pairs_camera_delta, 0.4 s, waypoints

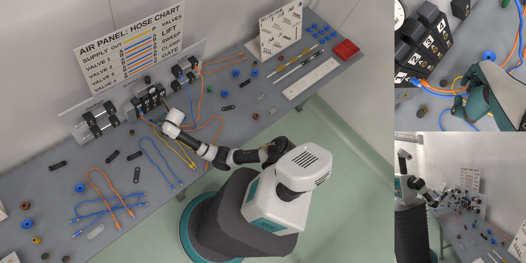R -205 -63 1457, -73 32 60, 45 -42 79, 11, tips 17 29 107, 17 66 108, 7 43 74, -10 40 66, -21 39 60. Base. Camera 2301, 11 -42 -90

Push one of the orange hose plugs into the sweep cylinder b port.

position x=+53 y=+21 z=-6 rotation rx=+10.1 ry=+3.9 rz=-16.0 thumb thumb_x=+0 thumb_y=+0 thumb_z=+0 index index_x=+0 index_y=+1 index_z=+0 middle middle_x=+0 middle_y=+0 middle_z=+0 ring ring_x=+0 ring_y=+0 ring_z=-1 little little_x=+0 little_y=+0 little_z=+0 | base forward=+0 left=+0 turn_left=+0.0
